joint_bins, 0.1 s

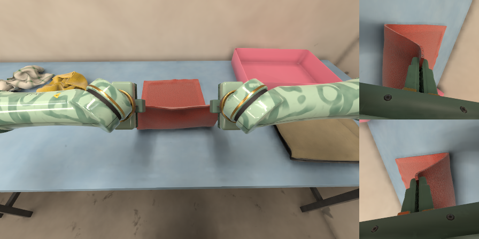R joints 97 38 -92 133 77 -114 41, 505 -123 162, 72 0 -70, -70 -1 -72, 3. L joints 88 39 -83 133 77 -120 39, 508 133 161, 72 2 -70, 70 0 72, 3. Torso joints 257. Base. Head 0 50. Camera 178 0 487, 64 0 -77, 0 -100 0

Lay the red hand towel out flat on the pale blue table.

124 128 124 132 127 126 134 1 124 129 125 131 129 127 132 1 128 128 128 128 128 128
